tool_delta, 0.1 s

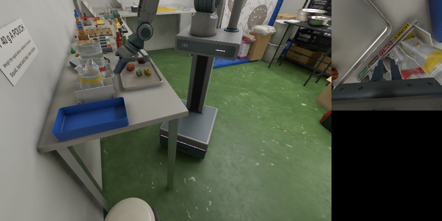R -230 338 671, -61 78 -14, -28 -38 -88, 17. Base. Camera 1236, 0 66 75, 100 0 0

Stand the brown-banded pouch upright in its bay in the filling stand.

R493490500494489531500 B500500500
